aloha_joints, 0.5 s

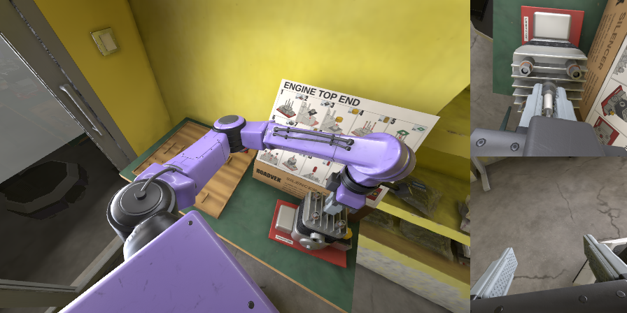R joints 17 26 51 51 -58 -51 36, -101 -287 486, -82 0 -57, 0 100 0, 94. L joints 79 24 109 105 -45 -136 -120, 435 28 1036, 0 0 -100, 94 34 0, 19. Torso joints 777. Base. Head 48 50. Camera 102 57 1489, 43 47 -77, 74 -68 0
[1.384, 0.411, 1.907, 1.829, -0.780, -2.380, -2.091, 0.21, 0.294, 0.459, 0.895, 0.895, -1.007, -0.894, 0.631, 1.00, 0.777, 0.000, 0.000, 0.000, 0.829, 0.872]

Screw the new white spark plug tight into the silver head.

[1.405, 0.415, 1.883, 1.829, -0.788, -2.345, -1.977, 0.32, 0.292, 0.457, 0.897, 0.891, -1.006, -0.895, 0.629, 1.00, 0.778, 0.000, 0.000, 0.000, 0.829, 0.872]
